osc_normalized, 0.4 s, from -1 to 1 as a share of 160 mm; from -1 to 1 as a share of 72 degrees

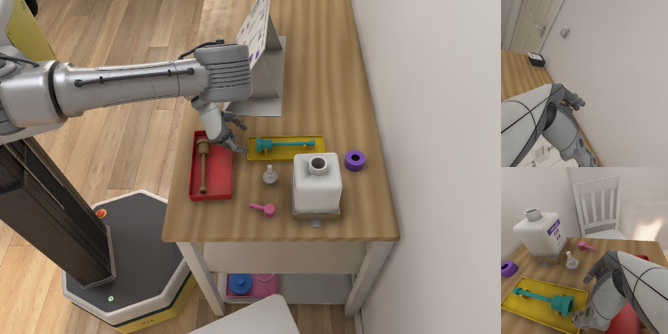R 529 -123 77, 64 -4 -76, -34 -91 -24, 36, tips 13 15 134, 16 87 136, 6 47 81, -11 43 71. L 609 175 449, 51 -79 -34, -78 -59 19, 104, tips 9 10 133, 25 -112 135, 7 -113 135, -11 -113 131. Base. Camera 379 -828 927, 13 57 -81, 95 -32 -8

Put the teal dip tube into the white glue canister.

[0.037, 0.000, -0.048, 0.000, 0.000, 0.000, 0.32, 0.000, 0.000, 0.000, 0.000, 0.000, 0.000, 0.000, 0.000, 0.000, 0.000, 0.000, 0.000, 0.000, 0.000, 0.000, 0.000, 0.000, 0.000, -1.00, 0.000, 0.000, 0.000, 0.000, 0.000, 0.000, 0.000, 0.000, 0.000, 0.000, 0.000, 0.000, 0.000, 0.000, 0.000]
